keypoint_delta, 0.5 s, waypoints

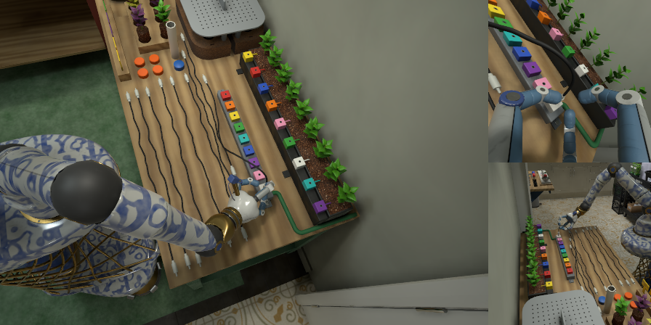R 137 828 307, 61 38 69, 78 -16 -60, 28, tips 0 -22 133, 20 11 132, -18 10 132. Base. Camera 929, 9 90 42, 100 -9 0

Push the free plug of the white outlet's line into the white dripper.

R464452497444524510448515543t500501500i498500500m499501500 B500500500
